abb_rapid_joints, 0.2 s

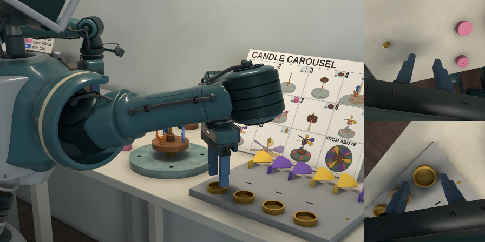R joints 124 64 -124 127 -80 79 -96, 356 -259 36, 0 0 -100, 43 90 0, 58. L joints 129 61 -116 118 -70 90 -152, 379 266 116, 0 0 -100, -42 -91 0, 34. Torso joints 264. Base. Camera -432 -1010 496, 64 71 -29, 74 -67 -1
T_ROB_R: MoveAbsJ [124.1,63.5,-124.0,127.1,-80.2,79.3,-96.1], vmax, fine, tool0;
T_ROB_R: g_MoveTo 57.5;
T_ROB_L: MoveAbsJ [128.9,61.4,-115.6,118.4,-70.2,90.2,-151.9], vmax, fine, tool0;
T_ROB_L: g_MoveTo 34.3;
Set_torso [263.9];
Set_base [0.0,0.0,0.0];

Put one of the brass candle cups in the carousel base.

T_ROB_R: MoveAbsJ [122.9,63.3,-124.4,127.1,-81.3,78.3,-95.7], vmax, fine, tool0;
Set_base [0.1,0.0,0.0];
